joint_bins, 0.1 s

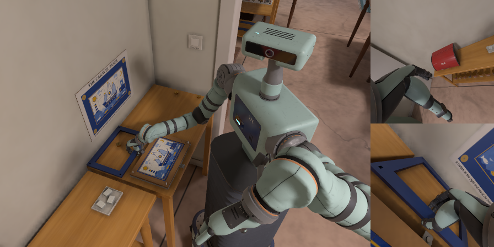R joints 14 19 -9 90 17 -89 81, 485 -329 12, 0 0 -100, 77 -64 0, 23, tips 13 20 104, 18 55 106, 3 56 105. L joints -12 114 54 95 141 -105 55, 378 415 575, 0 0 -100, -100 0 0, 81, tips 13 10 103, 18 -89 104, 3 -90 105. Torso joints 332. Base. Camera 511 601 1092, -23 -68 -70, -95 31 0

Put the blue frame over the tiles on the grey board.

127 127 129 134 128 123 128 25 128 128 128 128 128 128 128 128 128 128 128 128 128 128 128 128 255 128 128 128 128 128 128 128 128 128 128 128 128 128
